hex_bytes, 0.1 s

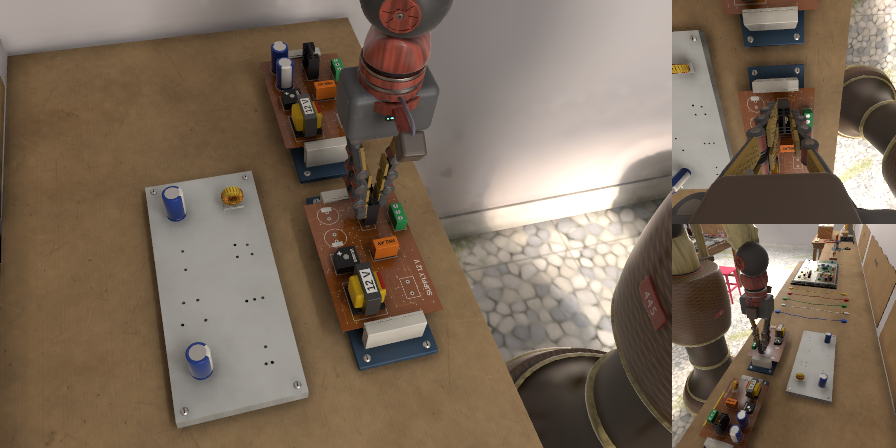R 78 591 487, -1 100 0, 97 1 26, 15. Camera 676, 5 80 60, 100 -7 0

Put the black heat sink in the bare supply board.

8017FF816800800800ED7
